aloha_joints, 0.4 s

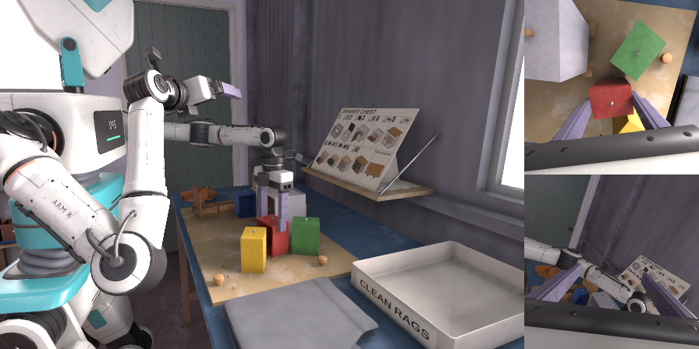R joints 49 28 -18 139 -113 66 1, 400 8 460, 45 89 -7, 86 -42 28, 128. L joints 84 5 -83 57 81 -92 -102, 562 29 107, 0 0 -100, 45 -89 0, 80. Torso joints 365. Base. Camera 403 -807 448, 15 96 -22, 99 -15 0
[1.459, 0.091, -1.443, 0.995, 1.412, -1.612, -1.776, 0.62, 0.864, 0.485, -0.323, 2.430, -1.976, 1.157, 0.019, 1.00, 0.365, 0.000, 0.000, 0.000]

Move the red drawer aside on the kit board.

[1.450, 0.100, -1.443, 1.006, 1.407, -1.600, -1.781, 0.82, 0.863, 0.485, -0.323, 2.430, -1.976, 1.157, 0.019, 1.00, 0.365, 0.000, 0.000, 0.000]
